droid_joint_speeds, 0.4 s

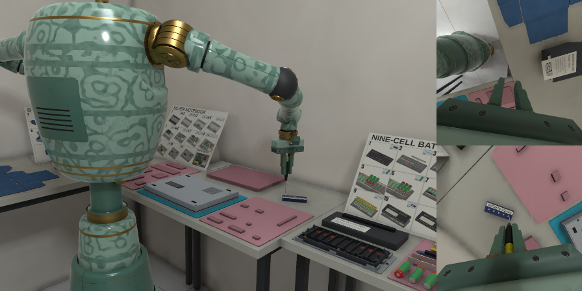R joints 56 59 -78 74 99 -78 -9, 445 -458 113, 0 -1 -100, -73 68 0, 14. L joints 42 90 -71 131 90 -79 18, 264 386 199, 1 0 -100, 76 64 1, 22. Torso joints 467. Base. Camera -842 -786 506, 88 42 -22, 43 -90 1

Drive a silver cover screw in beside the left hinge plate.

[-0.02, -0.06, 0.01, -0.11, -0.01, 0.04, -0.06, 1.00, 0.00, 0.00, 0.00, 0.00, 0.00, 0.00, 0.00, 0.80, 0.000, 0.000, 0.000, 0.000]
